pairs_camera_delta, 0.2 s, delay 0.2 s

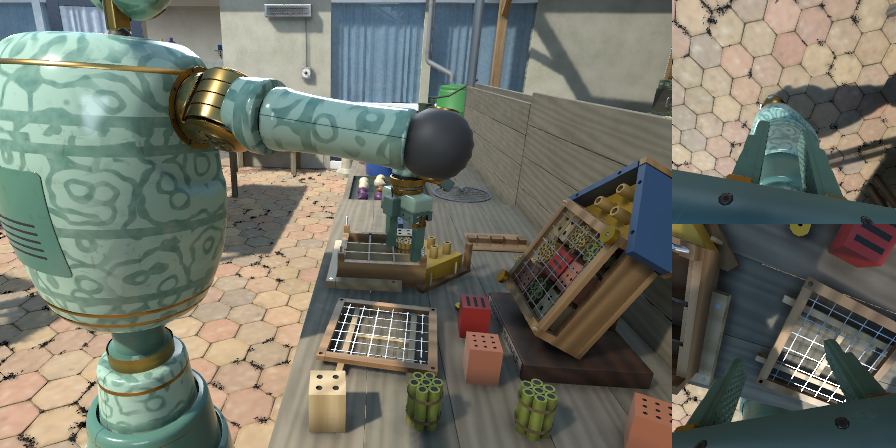R 138 49 926, -1 94 33, 45 30 -84, 76. L -488 -96 1287, 0 94 33, 100 1 0, 29. Base. Camera 514, 1 -94 -34

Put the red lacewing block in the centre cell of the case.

R: position x=+65 y=+21 z=-29 rotation rx=-0.2 ry=+16.9 rz=+5.3
